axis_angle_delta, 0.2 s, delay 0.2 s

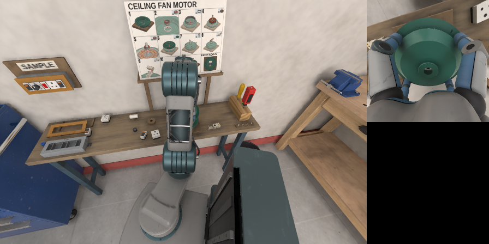R 88 -532 131, 2 -5 -100, 81 -59 4, 154, tips 0 -86 157, 87 0 157, 0 87 157, -86 0 157. Base. Head -78 48. Camera -43 85 707, 14 -66 -74, -98 -21 0

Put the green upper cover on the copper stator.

position: 0.0 0.0 -1.0; rotation: 0.98 0.21 0.01 0.2; gripper: 13.9; thumb: 0.0 1.9 0.4; index: -2.8 0.4 0.4; middle: -0.2 -3.1 0.4; ring: 2.9 0.4 0.4
base: 0.0 0.0 0.0
head: 0.1 0.0
